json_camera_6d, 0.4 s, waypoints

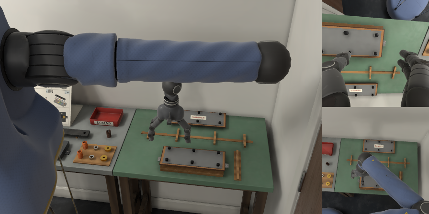R 38 129 1491, -2 81 59, -99 -11 13, 135, tips 0 -80 177, 15 77 179, -15 77 179. Base. Camera 1909, -3 -82 -57
{"arm": {"position": [0.038, 0.129, 1.491], "rotation": [-0.168, 0.579, -0.798, -0.986, -0.113, 0.125], "gripper": 0.135, "thumb": [0.000, -0.080, 0.177], "index": [0.015, 0.077, 0.179], "middle": [-0.015, 0.077, 0.179]}, "base": [0.000, 0.000, 0.000]}

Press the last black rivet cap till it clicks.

{"arm": {"position": [0.107, 0.119, 1.441], "rotation": [-0.176, 0.572, -0.801, -0.984, -0.131, 0.123], "gripper": 0.152, "thumb": [0.000, -0.093, 0.176], "index": [0.015, 0.091, 0.178], "middle": [-0.015, 0.091, 0.178]}, "base": [0.000, 0.000, 0.000]}
